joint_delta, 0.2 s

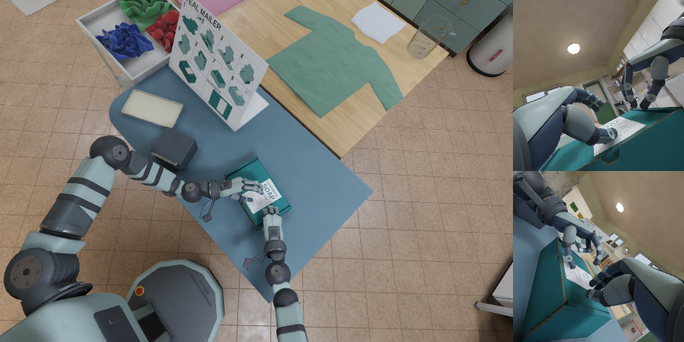R joints 101 23 43 94 -23 11 -79, 574 45 953, 33 48 -81, 46 67 58, 3, tips 12 31 104, 18 47 105, 3 47 105, -10 48 102. L joints 91 41 32 100 -63 22 -78, 580 116 958, 58 -62 -53, -64 6 -77, 42, tips 13 -13 104, 20 -67 105, 5 -68 105, -8 -34 55. Torso joints 744. Base. Camera 412 -31 1814, 25 23 -94, 79 -61 6

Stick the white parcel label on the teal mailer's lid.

R484496495490488498492499t500501500i500500500m500500500r500500500 L505501500502505501503507t498507500i500500500m500500500r500500500 B500500500
